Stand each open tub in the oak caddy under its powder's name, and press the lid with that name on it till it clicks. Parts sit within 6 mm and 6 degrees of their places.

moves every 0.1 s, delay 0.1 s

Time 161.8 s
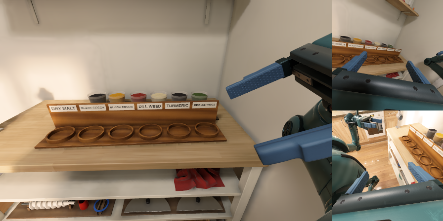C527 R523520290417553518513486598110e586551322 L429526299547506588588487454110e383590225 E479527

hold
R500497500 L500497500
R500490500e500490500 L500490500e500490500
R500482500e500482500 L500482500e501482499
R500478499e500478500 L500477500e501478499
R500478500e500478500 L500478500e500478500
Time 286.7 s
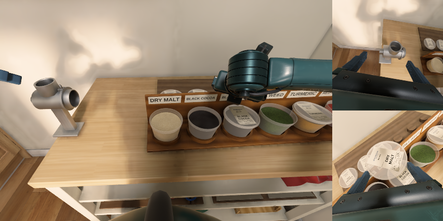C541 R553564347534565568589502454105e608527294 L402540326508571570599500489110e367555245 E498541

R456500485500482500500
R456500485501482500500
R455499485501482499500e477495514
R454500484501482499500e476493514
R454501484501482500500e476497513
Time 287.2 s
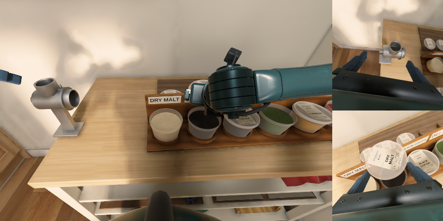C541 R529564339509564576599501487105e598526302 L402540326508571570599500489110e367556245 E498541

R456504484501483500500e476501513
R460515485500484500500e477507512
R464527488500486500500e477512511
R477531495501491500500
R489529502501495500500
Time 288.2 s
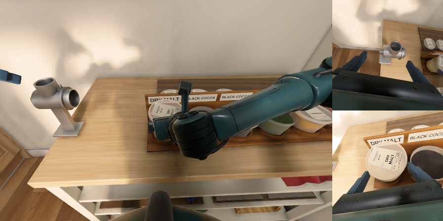C541 R502579331483563576598500522105e583533310 L402540326508571570599500489110e367555245 E498541

hold
hold
R500505498
R499509495501500499500
R499511495
R500511497
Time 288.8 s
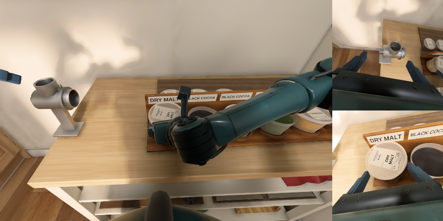C541 R502581330484562577598499522105e581534311 L402540326508571570599500489110e367555245 E498541

R500510499
R500508500
R499505502
R499502503
R499501503
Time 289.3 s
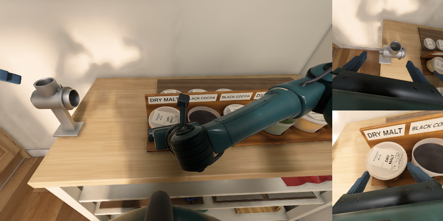C541 R502586330484562577598499521105e580537311 L402540326508571570599500489110e367555245 E498541

R500501503499500500500
R500501502496500499500
R500501500493500499500
R500501499493500499500
R500500500495500499500e499494499
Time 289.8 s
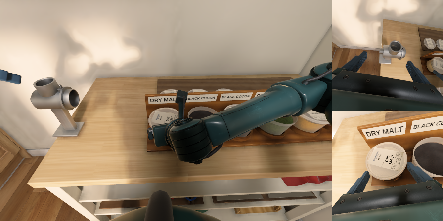C541 R502586331485567572598499521105e581537311 L402540326508571570599500489110e367555245 E498541

hold
R500500500
hold
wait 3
R501501500
hold
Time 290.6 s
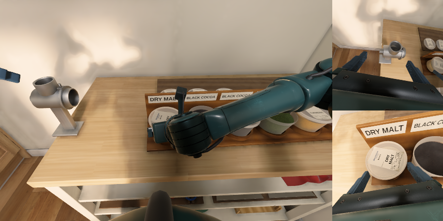C541 R502585331485570570598499522105e581535311 L402539326508571570599500489110e367554245 E498541

hold
hold
R500501500499500499510
hold
hold
hold
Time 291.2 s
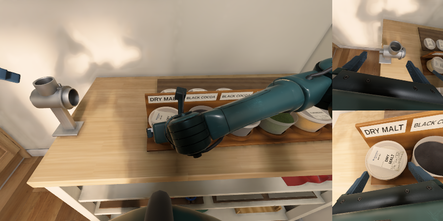C541 R502586331485570570598499522110e581535311 L402539326508571570599500489110e367554245 E498541

R501498499
R501496497
R501492496
R500487498
R499484502500500500460
R499485505500500500460
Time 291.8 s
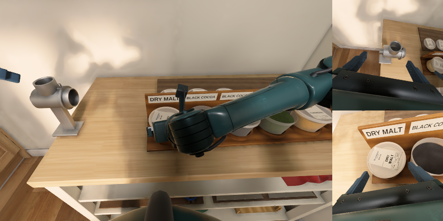C541 R502582330485570570598499522110e582533311 L402539326508571570599500489110e367554245 E498541

R498488508499500500460
R498492510498500500460
R497495512498500500460
R497498512498500500460
R497500511498500500460
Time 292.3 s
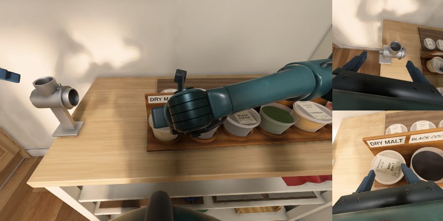C541 R501576334485572568598499522069e583530310 L402539326508571570599500489110e367554245 E498541

R498502511499500500460
R498504509499500500467
R498506507499500500500
R498508505499500500500
R499509503499500500500e499502501
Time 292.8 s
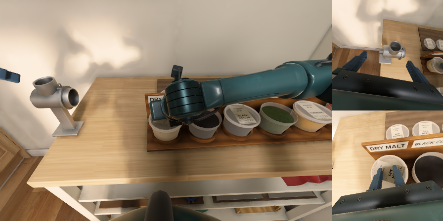C541 R500578339486574566598500522024e582531310 L402539326508571570599500489110e367554245 E498541

R500510502e499501500
R500512501
R500513500
R501517500
R501519500
